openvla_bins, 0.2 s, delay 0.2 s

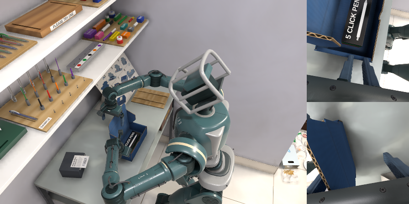R -234 109 1426, -3 73 69, -93 -28 25, 110. L -158 287 1387, 17 38 91, 93 24 -27, 21. Base. Camera 1984, -1 -73 -68

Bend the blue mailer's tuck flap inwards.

140 137 129 132 120 136 255 128 128 128 128 128 128 47 128 128 128
